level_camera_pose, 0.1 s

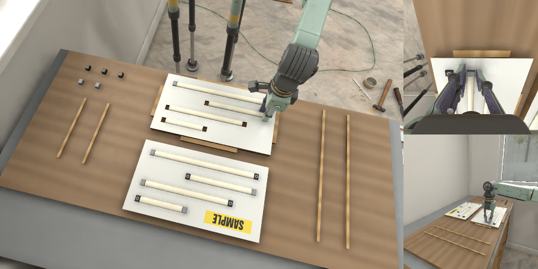R 226 682 349, 0 100 0, -22 0 -97, 22. Base. Camera 737, 3 93 37, 100 -3 0
R557671337500600500478500403022 B500500500

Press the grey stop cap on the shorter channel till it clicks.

R557670337500600500477500403031
